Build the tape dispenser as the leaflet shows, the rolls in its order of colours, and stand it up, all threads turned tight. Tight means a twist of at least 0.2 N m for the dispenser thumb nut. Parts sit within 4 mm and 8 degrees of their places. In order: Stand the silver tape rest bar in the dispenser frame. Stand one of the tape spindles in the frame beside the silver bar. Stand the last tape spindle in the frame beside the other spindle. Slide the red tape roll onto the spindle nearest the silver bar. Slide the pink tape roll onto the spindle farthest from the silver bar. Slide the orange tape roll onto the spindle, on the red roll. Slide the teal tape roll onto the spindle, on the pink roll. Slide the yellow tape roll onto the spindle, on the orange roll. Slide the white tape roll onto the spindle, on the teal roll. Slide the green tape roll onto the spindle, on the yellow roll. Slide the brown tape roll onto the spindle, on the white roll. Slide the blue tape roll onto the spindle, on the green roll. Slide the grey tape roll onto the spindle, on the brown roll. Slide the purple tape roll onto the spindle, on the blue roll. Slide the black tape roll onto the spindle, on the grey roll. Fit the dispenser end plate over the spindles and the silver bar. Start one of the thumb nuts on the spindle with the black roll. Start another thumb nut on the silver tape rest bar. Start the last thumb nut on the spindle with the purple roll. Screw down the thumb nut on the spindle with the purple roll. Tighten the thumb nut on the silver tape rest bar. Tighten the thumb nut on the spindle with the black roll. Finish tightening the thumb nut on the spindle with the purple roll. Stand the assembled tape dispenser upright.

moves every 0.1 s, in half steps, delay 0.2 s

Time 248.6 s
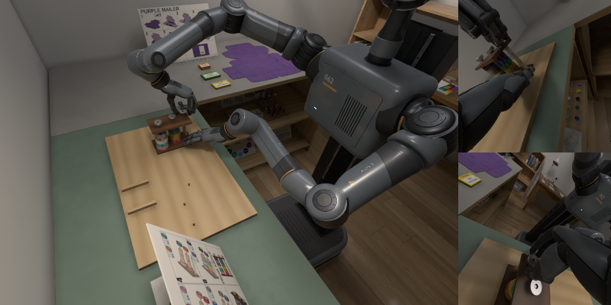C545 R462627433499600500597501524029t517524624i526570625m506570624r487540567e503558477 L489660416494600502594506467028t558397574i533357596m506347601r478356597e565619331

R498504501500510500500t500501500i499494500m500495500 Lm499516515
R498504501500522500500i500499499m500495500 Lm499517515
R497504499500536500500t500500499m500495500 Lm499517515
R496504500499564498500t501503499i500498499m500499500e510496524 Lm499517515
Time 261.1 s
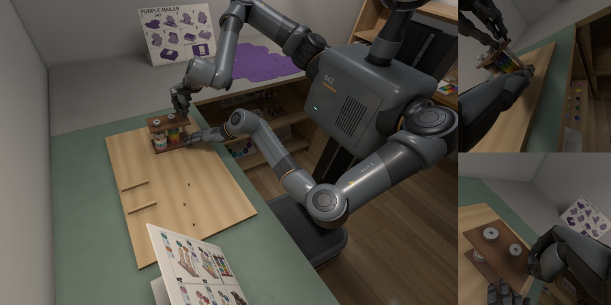C545 R461627432499600500442500581015t516528623i525560625m506558624r486543557e512554493 L489660416494600502594506468028t558397574i533357596m506347601r478356597e565619331

R496504497501568497500 Lm499516515
R498504496499556498500 Lm499517516
R498504496499528498500 Lm499517516
Lm499517516
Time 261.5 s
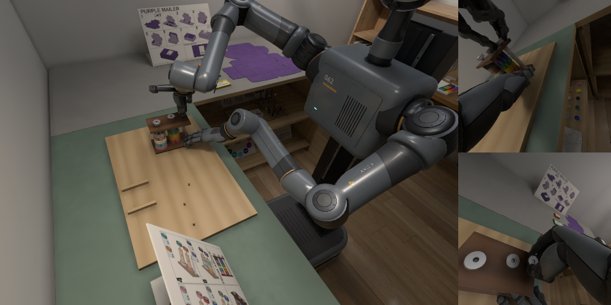C545 R461627432499600501487499599015t515528623i525560625m506559625r486543557e507553483 L489660416494600502594506468028t558397574i533357596m506347601r478356597e565619331

Lm499517515
R496504497499502498500 Lm499517515
Rt506518495i499489496m500492496 Lm499517515
R496500497499498498500t501502500i500499500m500499500 Lm499517515
R496496497498494496500t500499500i500501500m500501500 Lm499516515
R498490496499486498500t500499500i500501500m500501500 Lm499516515
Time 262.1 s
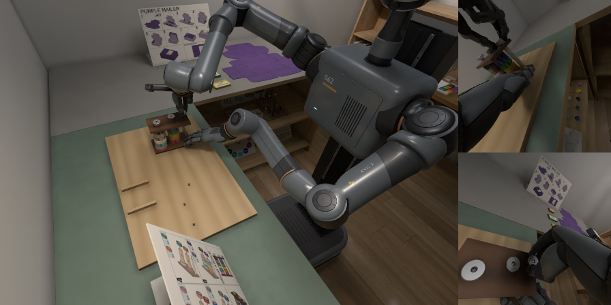C545 R461627432499600501494499600016t514528623i525560625m506560625r486543557e506554481 L489660416494600502594506468028t558397574i533357596m506347601r478356597e565619331

R498486496499468498500t500498499i500501499m500501499 Lm499516515
R497486499499442498500i500501499m500501499e520488535 Lm499517515
R498492501499420498500t501494500i501509499m500508499r500499503e529492555 Lm499517515
R499500503500404500500t502497501i501508500r500499505e540502572 L502520499m499517515
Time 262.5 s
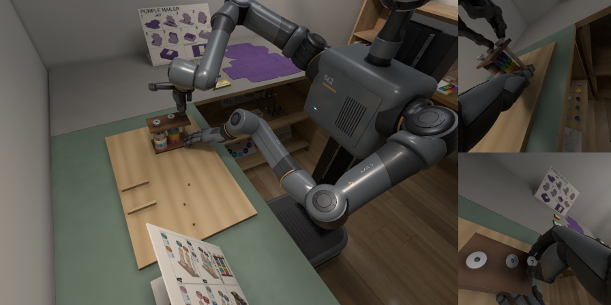C545 R461625431500600500475500597020t514526623i525562625m506562625r486543557e507553483 L489660416494600502594506468028t558397574i533357596m506347601r478356597e565620331

R499502503500396500500t502499501m500506500r500499505 Lm499516515
R498502501500392500500t502501500r500499505 Lm499516515
R498504501499390498500r500499505 Lm499516515
R498504501497390499500t501501500r500499504 Lm499516515
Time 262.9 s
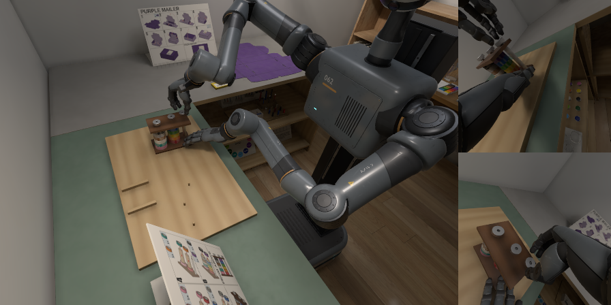C545 R461624431500600501417499555031t516522624i526570625m506570624r487542562e515553497 L489660416494600502594506468028t558397574i533357596m506347602r478356597e565620331

R498502501498394501500r500499503 Lm499516515
R498502501498400501500 Lm499516515
R496502502497406499500 Lm499516514
R495502503497414499500 Lm499516514
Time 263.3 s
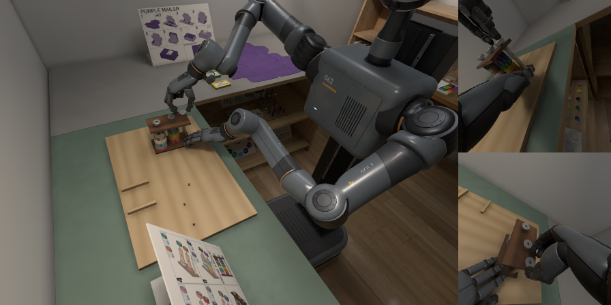C545 R462624431499600501403500477030t517523624i526570625m506570624r487541566e530557513 L489660416494600502594506468028t558397574i533357596m506347602r478356597e565620331

R495502503499422498500 Lm499516514
R496502500499426498500 Lm499516514
R497504499499426498500 Lm499516514
R497504499499426498500 Lm499516514
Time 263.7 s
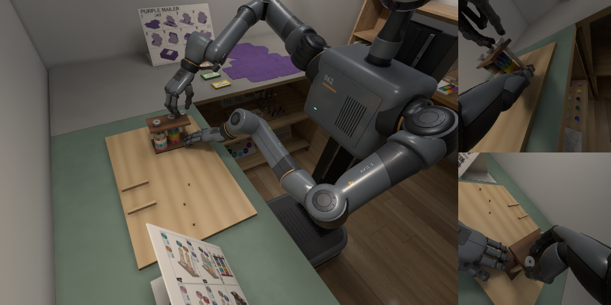C545 R462624432500600501436501424030t517523624i526570625m506570624r487540567e535558517 L489660416494600502594506468028t558397574i533357596m506348602r478356597e565620331

R497508499499432498500e465486470 Lm499516515
R497516499497448499500 Lm499516515
R497518499498466501500 Lm499516515
R498516501502484499500 Lm499516515
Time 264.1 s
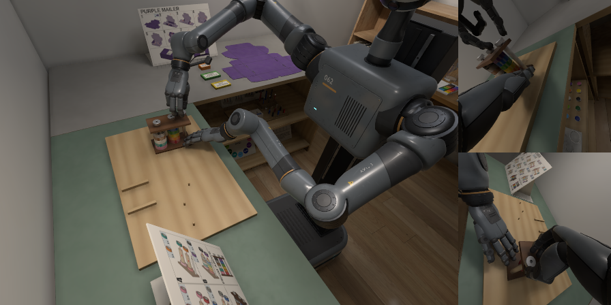C545 R461626432499600500482500402030t517523624i526570625m506570624r487540567e529556512 L489660416494600502594506468028t558397574i533357596m506347601r478356597e565620331

Lm499516515
R498504501499500498500 Lm499516515
Ri500499500 Lm499516515
Lm499516515
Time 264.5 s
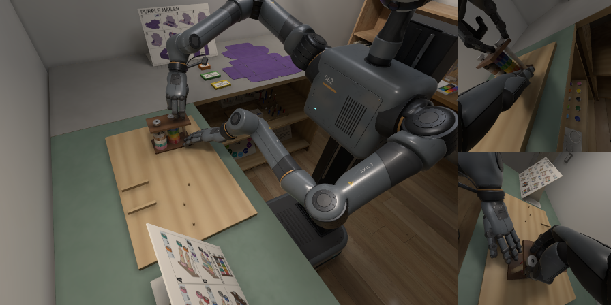C545 R462627431499600500493500400030t517523624i526570625m506570624r487540567e526555510 L489660416494600502594506468028t558397574i533357596m506347601r478356597e565620331

R496504502t500505500i500495500m500496500 Lm499516515
R496502502502502499500i500495500m500495500 Lm499516514
R496502502502506499500t500505500i499495500m500495500 Lm499516514
R496502502500508500500t500500499i499494500m500495500 Lm499516514
R498502501498512501500t500499500i499494500m500495500 Lm499515514
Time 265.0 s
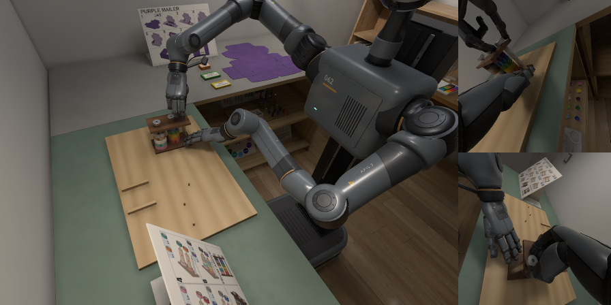C545 R462627432500600500492500400025t517525624i525567625m506567625r487540567e526555510 L489660416494600502594506468028t558397574i533357596m506347602r478356597e565620331

R497502499500520500500i499494500m500495500 Lm499515514
R496504502500526500500i500500499m500495500 Lm499515514
R496504502500532500500m500495500 Lm499515515
R496504504500536500500t502512497i499493498m500496498r500500499 Lm499515515
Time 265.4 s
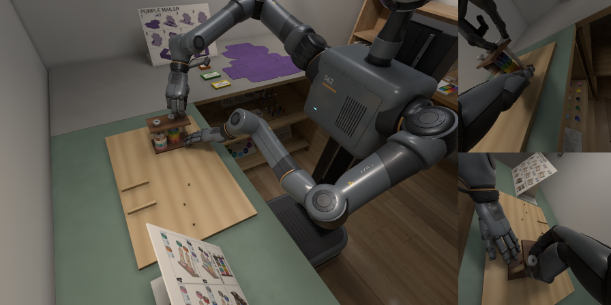C545 R462627432500600500482500402021t516524624i525562625m506562625r487540567e528556511 L489660416494600502594506468028t558397574i533357596m506347601r478356597e565620331

R494504505500538500500t503524493i499487497m500490495r500500497 L502520499m499516515
R492506506500538500500t504533488i499482494m500485491 Lm498515514
R492506506500536500500m500483491r500500497 Lm498514514
R492506506501530497500m500485492r500500497 Lm499515515
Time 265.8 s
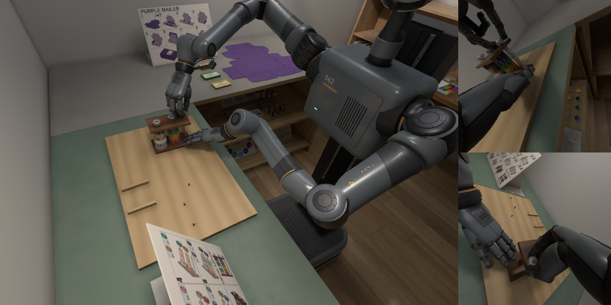C545 R462627431499600500459500409016t516527623i525559624m506561625r487540566e532557514 L490660416494600502594506468028t558397574i533357596m506346601r478356597e565620331

R491506504501518497500r500500497 Lm499516515
Rr500500497 Lm499517515
L501522497m499517515
Rt508531488r500500497 Lm499516514
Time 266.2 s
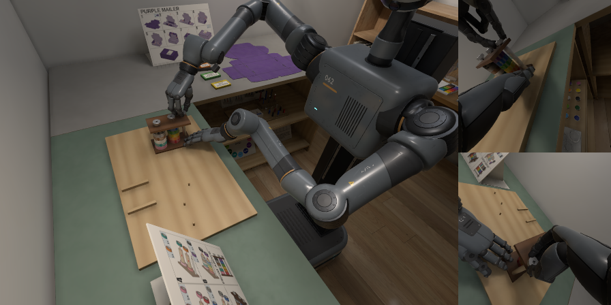C545 R462627431499600499442499419015t513528623i524557624m506561625r487540562e534557516 L490660416495600502594506468029t558397574i533357596m506346601r478356597e565620331

Lm499516515
Lm499517516
R491506504501506497500t509531488r500501499 Lm499517516
R489506505501516497500 Lm499517516
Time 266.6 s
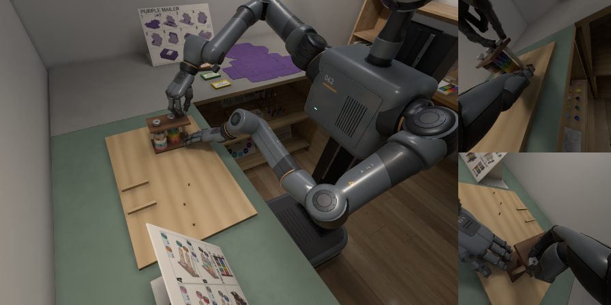C545 R462627431499600499442499419015t514528623i524557624m506561625r487540558e534558516 L489660416494600502594506468029t558397574i533357596m506346600r478356597e565620331

R489506505504526498500 Lm499518516
R489506505504530498500r500501499 Lm499518517
R490506507501526497500m500483491 L501520497m499518517
Lm499518517
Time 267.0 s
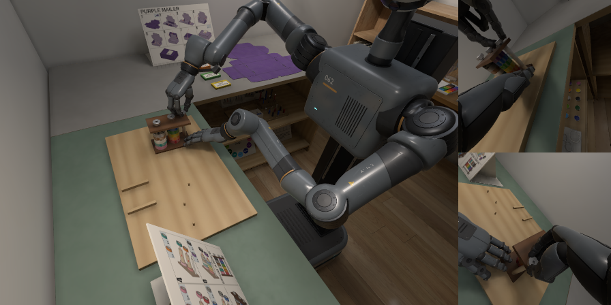C545 R462627431499600500434499425015t514528623i524557624m506561625r487541558e535558516 L489660416494600502594506468029t558397574i533357596m506346600r478356597e565620331

Lm499519517
Lm499519517
Lm499519517
R490506507 L502522499m499519517
Lm499519517
R491506509502508499500t510531488m500484492r500501500 Lm499519517
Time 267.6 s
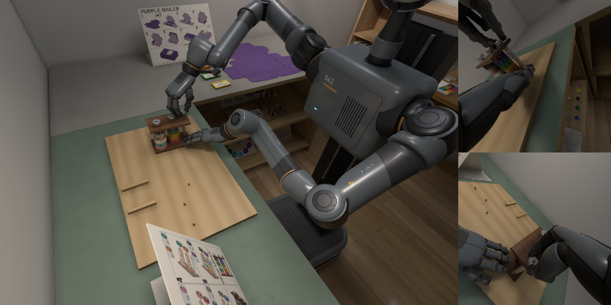C545 R462627431500600500427499432015t514528623i524557624m506561625r487542557e535558517 L489660416494600502594506467028t558397574i533357596m506347601r478356597e565620331

R489506510502522499500 Lm499519517
R489504510500534500500 Lm499519517
R491504509500540500500 Lm499519517
R491506509502540499500 Lm499519517
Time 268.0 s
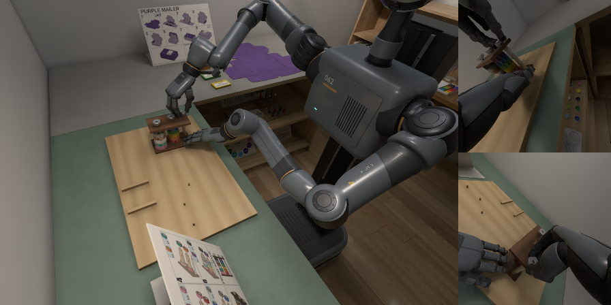C545 R462627431500600500420500440015t517528623i524558624m506560624r486543557e535558516 L489660416494600502594506468028t558397574i533357596m506347601r478356597e565620332

R491504509503538501500 Lm499520517
R491504509503540501500 Lm499520517
R491504509500540500500 Lm499520518
R491504509500534500500 Lm499519517
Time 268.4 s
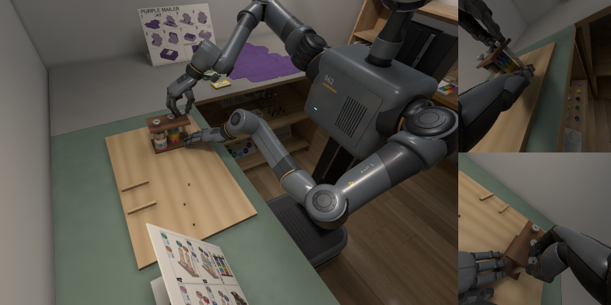C545 R461627431499600500407499464015t516528623i524558624m506560624r486543557e533558516 L489660416494600502594506467028t558397574i533357596m506347601r478356597e565620332

R492504511502520499500 Lm499519517
Lm499520517
Lm499520518
Lm499520518
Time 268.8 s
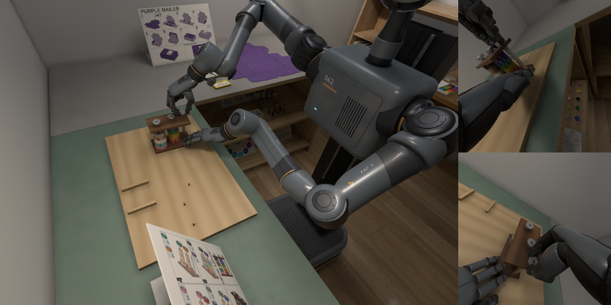C545 R461627431499600500402499481015t515527623i524558624m506561625r486543557e531558514 L489660416494600502594506467028t558397574i533357596m506347601r478356597e565620332

Lm499520517
Lm498520517
R496502502500500500500 Lm498520517
Lm498520517
Lm498519517
Ri499484493 Lm498519517
R498502501500500500500 Lm498519517
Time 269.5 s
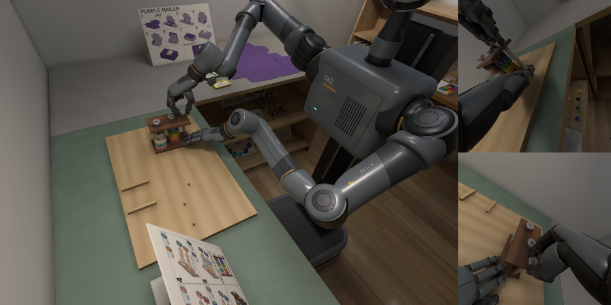C545 R461627431499600499402499480015t515528623i524558624m506561625r486543557e531558514 L489660416494600502594506468028t558397574i533357596m506348602r478356597e565620331

Lm498519517
Lm498519517
Lm498519517
R496502502t508525492i499487495m500487494 Lm498519517
R494502505t503510498i500495498m500495498 Lm498519517
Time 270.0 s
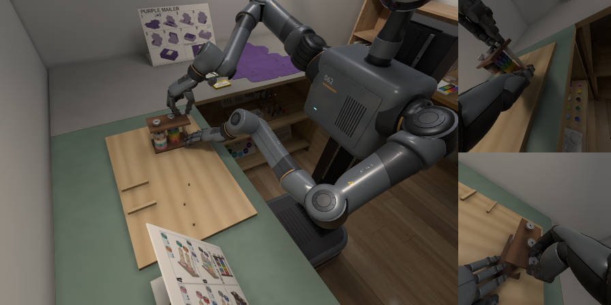C545 R461627431499600499402499479015t515528623i524557624m506561625r486543557e531558514 L489660416494600502594507468028t558397574i533357596m506347602r478356597e565620331

R491504509502502499500t500499500i500501500m500501500 Lm498519517
R491502509502498499500 Lm498519517
R493498508502488499500t500499500i500502500m500502500 L503522496m498519517
R494488505500474500500t500499500i500502500m500503500 Lm498520517
R497478504500462500500t500497499i500505499m500506500r500500501 L504522498m498520517
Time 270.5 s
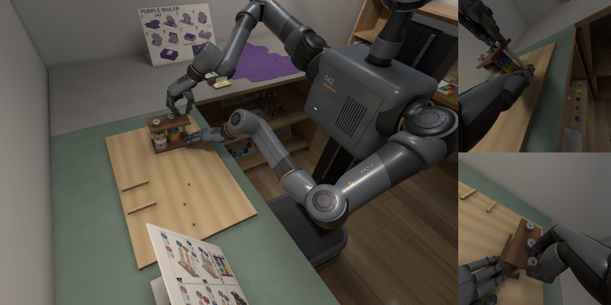C545 R461627431499600500403499478020t515524624i525560625m506562625r486543557e531558514 L489660416494600502594506467028t558397574i533357596m506347601r478356597e565620331

R495476498500446500500t501494499i501511500m500509500r500499505 Lm498519517
R492480493500432500500t502497500 L504522494m498519516
R487484491499424498500t501500500r500499505 Lm498519516
R483490488501422497500r500499505 Lm498519516
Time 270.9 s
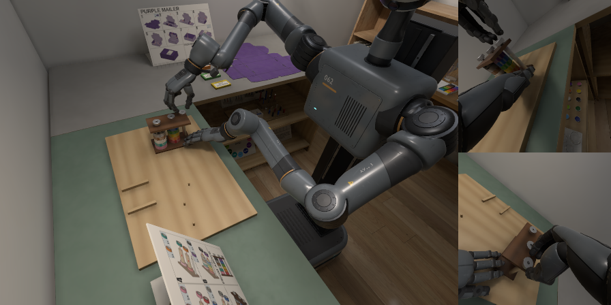C545 R460623432499600501413500451029t515521623i525566624m506568625r486543558e534558516 L489660416494600502594507468028t558397574i533357596m506347602r478356597e565620331

R478492482500422500500t500501500r500499504 Lm498519517
R477496480500422500500r500499503 Lm498519517
R472498476502414499500r500499502 Lm498519517
R467500469500406500500e419514426 Lm498519517
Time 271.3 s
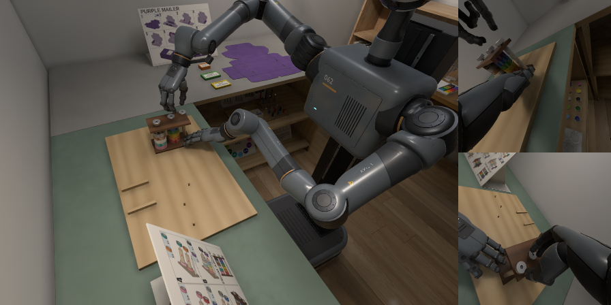C545 R457620430500600501454500411034t516521623i526572625m506572625r487541565e530556513 L489660416494600502594506467028t558397574i533357596m506347601r478356597e565620331

R463502462499398498500 Lm498519517
R461504461501388497500 Lm498519517
R459502462500388500500 Lm498519517
R466504468500396500500 Lm498519517
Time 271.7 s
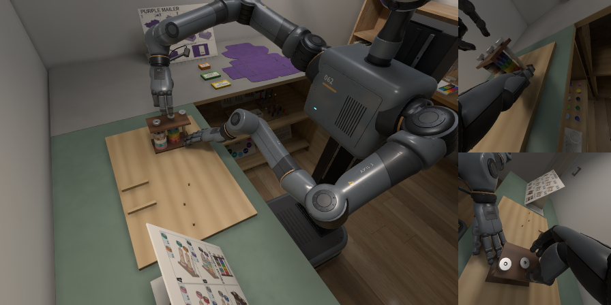C545 R451620424499600501521501402035t516521623i526572625m506572625r487540567e513559497 L489660416494600502594506467028t558397574i533357596m506347601r478356597e565620331

R472504476503404501500 Lm498519517
R479504484504422500500 Lm498519517
R485506487504444500500e498512374 Lm498519517
R491508495503470501500 Lm498519517
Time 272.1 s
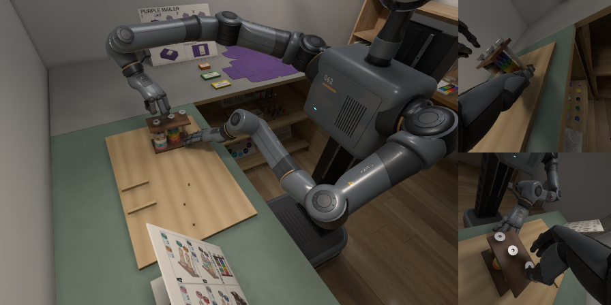C545 R443620416500600499585500447035t516521623i526572625m506572625r487540567e498567465 L489660416494600502594506467028t558397574i533357596m506347601r478356597e565620331

R494506501 Lm498519517
R496506504 Lm498520517
R496504502503500501500 Lm498520517
Lm498520517
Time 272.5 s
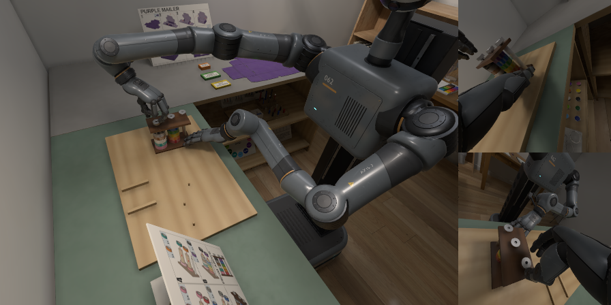C545 R442621415500600499596500471035t516521623i526572625m506572625r487540567e498570448 L489660416494600502594506467028t558397574i533357596m506347601r478356597e565620331

Lm498519517
R496506502t501503500i500497500m500496500 Lm498519517
R497524504t501505500i500495500m500495500 Lm498519517
R497538504m500495500 Lm498519517
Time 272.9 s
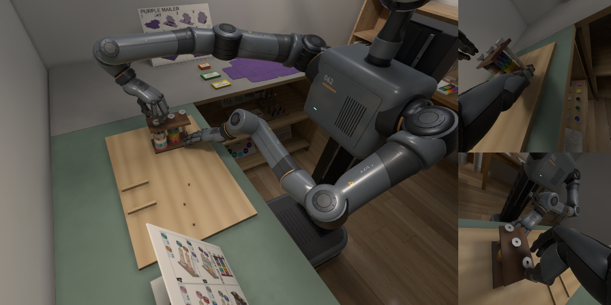C545 R442621415500600500596500471035t516521623i526572625m506572625r487540567e498570448 L489660416494600502594506467028t558397574i533357596m506347602r478356597e565620331

R497528504t500504500i500495500m500495500 Lm498519517
R496514502t500503500i500495500m500495500 Lm498519517
R498504501500502500500t500503500i500495500m500495500 Lm498519517
R497502499500504500500t500503500i500500499m500499500 Lm498519517
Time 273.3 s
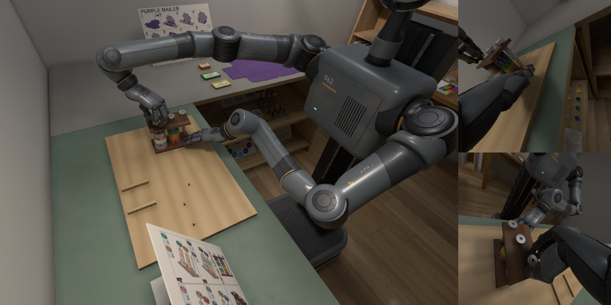C545 R442626416500600501596500471024t517526623i525567625m506566625r487540567e498572449 L489660416494600502594506467028t558397574i533357596m506347601r478356597e565620331

R496502500500508500500t500504501i500501500 Lm498519517
R496502500500518500500t500502500i500497500m500497499 Lm498520517
R498502501500538500500t500506498i499493499m500494498r500500498e498484555 Lm498520517
R498502501500558500500t501510496i499490497m500492497r500500497 Lm498520517
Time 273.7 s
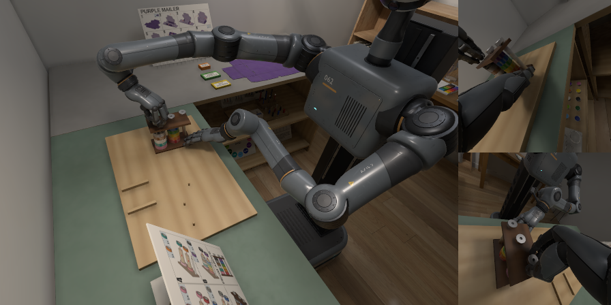C545 R442627415500600501595501468020t517528624i525566625m506564625r487540567e498572451 L489660416494600502594506467028t558397574i533357596m506347601r478356597e565620331

R496502502500576500500t502511496 Lm498519517
R496502502498586501500t502512497i499491498m500493498r500500497e520472608 Lm498519517
R496500502498594501500r500500497 Lm498519517
R498500501497600499500r500500497 Lm498519517
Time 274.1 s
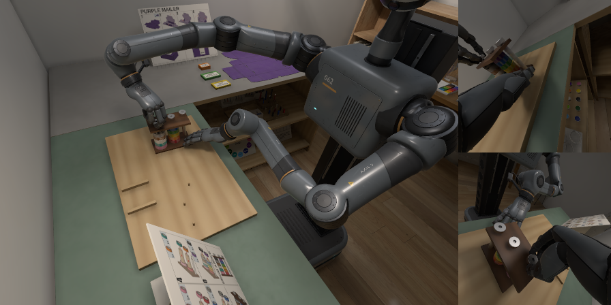C545 R442627415499600502574502433017t516529623i525564624m506561624r487540564e498568466 L489660416494600502594506467028t558397574i533357596m506347602r478356597e565620331

R496502502497600499500r500500497e545460587 Lm498519517
R496502502498596501500 Lm498519517
R496502502500592500500t502513497m500495498r500501497 Lm498519517
R496502502498586501500e535460534 Lm498520517
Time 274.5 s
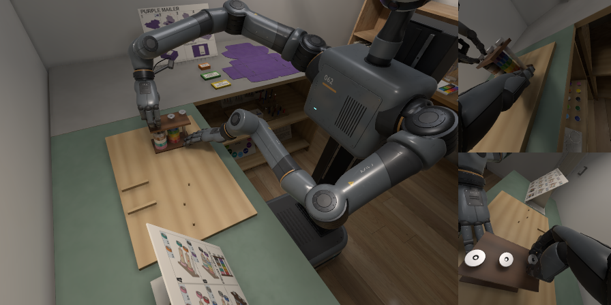C545 R442627415500600502510502401017t516529623i525563625m506560625r487540561e506561487 L489660416494600502594506467028t558397574i533357596m506347601r478356597e565620331

R497504499498572501500 Lm498520517
R497502499498558501500r500501499 Lm498520517
R497502499500550500500 Lm498519517
R497502499500546500500 Lm498519517
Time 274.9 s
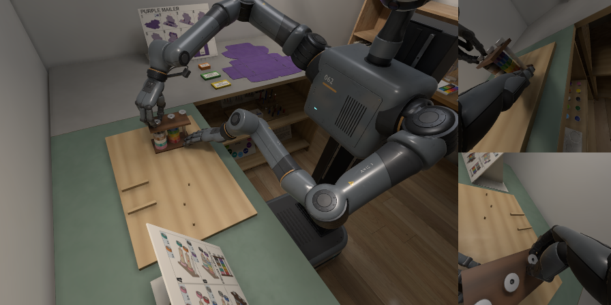C545 R442627415500600501450501414017t516529623i525563625m506560625r487541558e514553495 L489660416494600502594506467028t558397574i533357596m506347602r478356597e565619331

R497502499498548501500 Lm498519516
R497502499498554501500 Lm498519517
R497502499500562500500t503512497i499493498m500496498r500501499e494494487 Lm498519517
R497504499502572499500t503513497m500495498 Lm498519517
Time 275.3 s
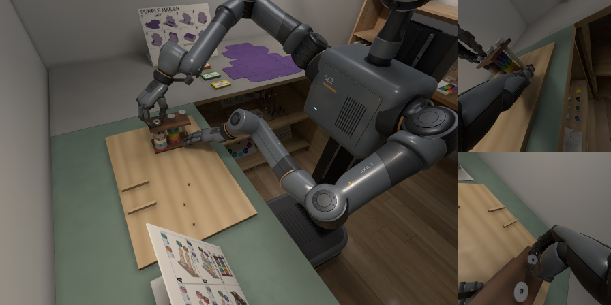C545 R442627415500600500422500438017t516528623i525563625m506560625r487542557e516551497 L489660416494600502594506467028t558397574i533357596m506347601r478356597e565620331

R497504499500586500500t503513496 Lm498519517
R496502500500600500500e472486440 Lm498519517
R496502500500606500500 Lm498519517
R495502498502604499500 Lm498519517
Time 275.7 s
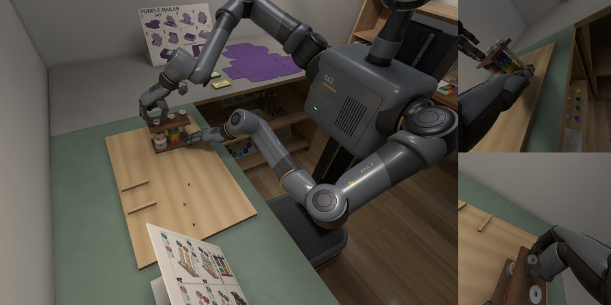C545 R442627415500600500401500487017t517528624i525563625m506560625r486543556e513550492 L489660416494600502594506467028t558397574i533357596m506347601r478356597e565620331

R495502498502594499500e472494411 Lm498520517
R496502500502586499500 Lm498520517
R496502500502582499500 Lm498520517
R496502500499580498500 Lm498519517
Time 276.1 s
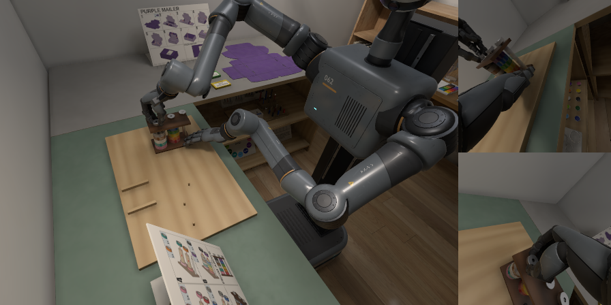C545 R442627415499600500419500559017t516528623i525562625m506560624r486543556e507548475 L489660416494600502594506467028t558397574i533357596m506347601r478356597e565620331

R496502500499580498500e489510428 Lm498519517
R495502498501574497500 Lm498519517
R496502497501544497500 Lm498519517
R497502499499514498500 Lm498520517
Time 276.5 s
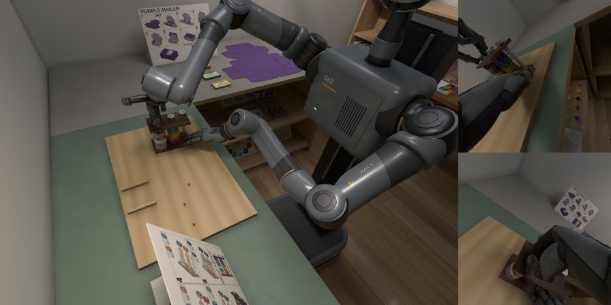C545 R442627416499600500468500595017t516527623i525562625m506560624r486543556e503550460 L489660416494600502594506467028t558397574i533357596m506347601r478356597e565620331

R496502500 Lm498520517
Lm498520517
Rt503510498i500495499m500497499 Lm498519517
R496500500499498498500t501503500i500499500m500499500 Lm498519517
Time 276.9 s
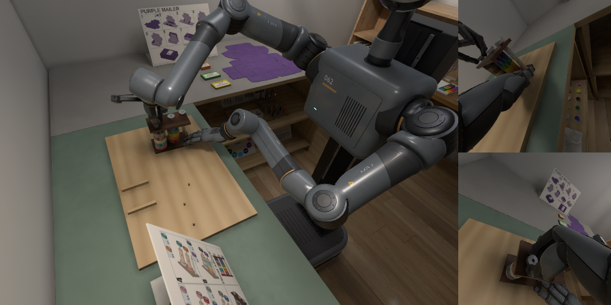C545 R442627415499600501487499599017t516528623i525562625m506560625r486543556e502551455 L489660416494600502594506467028t558397574i533357596m506347601r478356597e565620331

R496496500499494498500t500499500i500501500m500501500 Lm498519517
R496492500499486498500t500499500i500501500m500501500 Lm498520517
R497488499497474499500t500499500i500502500m500502500e507480519 Lm498520517
R497488499498450501500t500498500i500503500m500502500e511474537 Lm498520517
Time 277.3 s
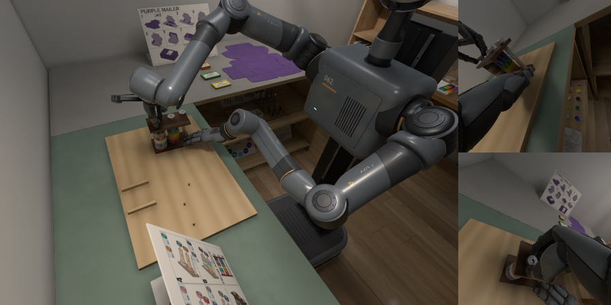C545 R441626416499600501484499599020t516526624i525563625m506561625r486543556e502551455 L489660416494600502594506467028t558397574i533357596m506347601r478356597e565620331

R499492498500426500500t500495500i501507500m500507500r500499502e516474559 Lm498519517
R500498500499408498500t501497500m500507500r500499505e519482580 Lm498519517
R498502501499398498500t501499500i500503500r500499505 Lm498519517
R498504501500392500500t501501500r500499505 Lm498519517
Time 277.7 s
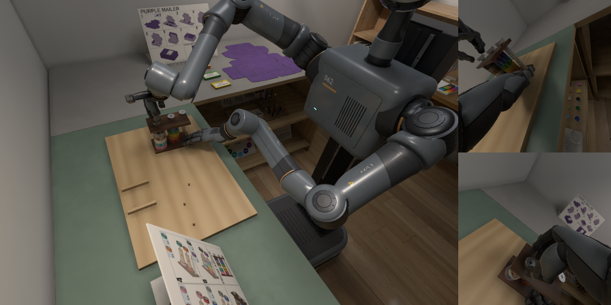C545 R441623415499600500443499582028t516523624i525568625m506566625r487542557e505546464 L489660416494600502594506467028t558397574i533357596m506347601r478356597e565620331

R499502498497390499500r500499505e532508596 Lm498519517
R499504498499390498500r500499505 Lm498519517
R497502499498394501500 Lm498519517
R496504502497406499500e528512556 Lm498519517
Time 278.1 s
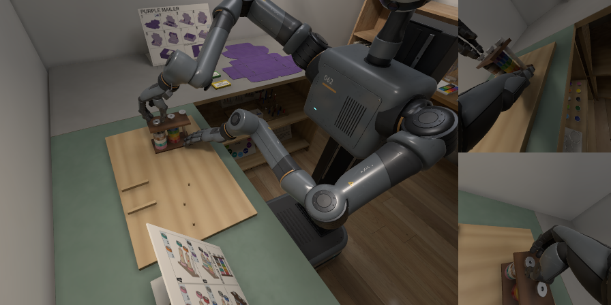C545 R442623415500600501401500514030t517523624i526570625m506570625r487541564e511546484 L489660416494600502594506467028t558397574i533357596m506347601r478356597e565620331

R496502502497418499500 Lm498520517
R496502502499422498500 Lm498519517
R495502503499428498500 Lm498519517
R494500501497432499500e493520504 Lm498519517
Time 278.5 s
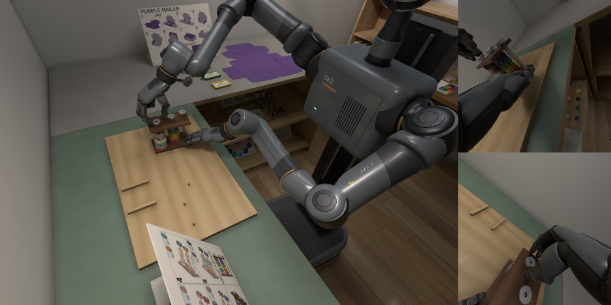C545 R442624415500600501415500447030t517523624i526570625m506570625r487540567e516549496 L489660416494600502594506467028t558397574i533357596m506347601r478356597e565620331

R496500500500432500500e485534501 Lm498519517
R496502502500428500500e478544495 Lm498519517
R497502499500424500500e471550486 Lm498520517
R498502501501416497500 Lm498520517
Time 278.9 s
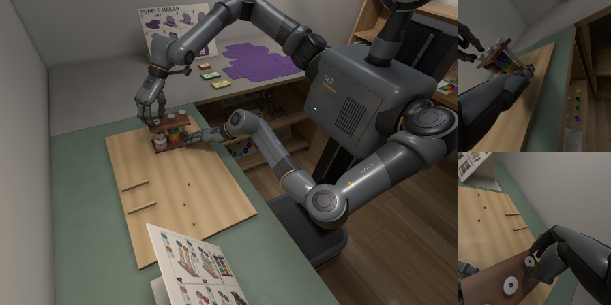C545 R442623415499600501454501411030t517523624i526570625m506570625r487540567e515553497 L489660416494600502594506467028t558397574i533357596m506347601r478356597e565620331

R498502501501404497500 Lm498520517
R497502499499394498500 Lm498519516
R497504499501390497500 Lm498519516
R497504499502390499500 Lm498519516
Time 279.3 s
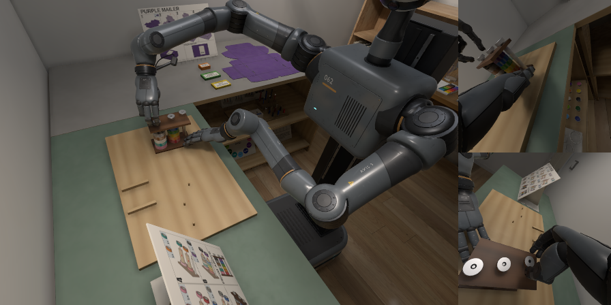C545 R442623415499600501519501402030t517523624i526570625m506570625r487540567e507562490 L489660416494600502594506467028t558397574i533357596m506348602r478356597e565620331

R498506501502390499500e470524363 Lm498519516
R500510500504402498500 Lm498519517
R500516500504432498500 Lm498519517
R500518500504462500500 Lm498519517
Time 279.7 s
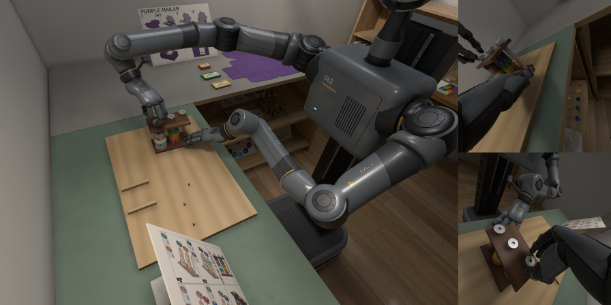C545 R442624416499600499585500447030t517523624i526570625m506570625r487540567e498570465 L489660416494600502594506467028t558397574i533357596m506347601r478356597e565620331

R499512503 Lm498519517
Lm498519517
R496502502502500499500 Lm498519517
Lm498519517
